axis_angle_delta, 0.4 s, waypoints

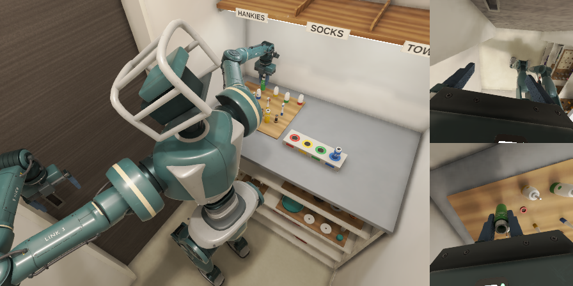R 315 -720 96, 1 0 -100, -99 -11 -1, 27. L 311 402 251, 0 0 -100, 0 -100 0, 110. Base. Camera -375 241 943, 51 -40 -76, -69 -72 -9

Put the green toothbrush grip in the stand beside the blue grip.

right position: -6.4 2.4 5.1; rotation: 0.97 0.21 -0.07 0.2; gripper: 1.7
left position: 0.0 0.0 0.0
base: 0.0 0.0 0.0
